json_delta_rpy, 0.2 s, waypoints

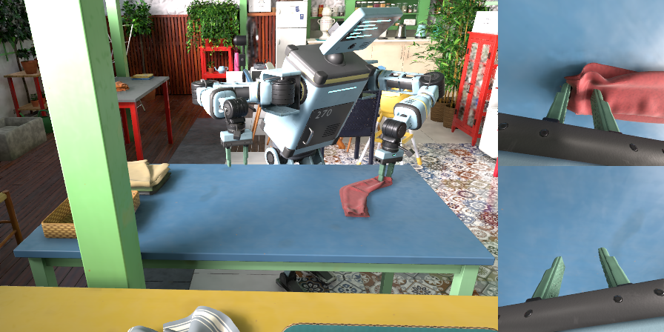R 160 -545 129, 1 -1 -100, -30 -95 0, 52. L 426 1 15, -1 -7 -100, -14 -99 7, 31. Base. Camera 1285 -1256 663, -76 52 -38, 57 82 -2

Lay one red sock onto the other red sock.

{"right": {"position": {"x": 0.2, "y": 0.1, "z": 0.1}}, "left": {"position": {"x": -0.7, "y": -3.7, "z": -3.0}, "rotation": {"roll": -1.0, "pitch": 0.2, "yaw": 0.0}, "grip": 0.26}}
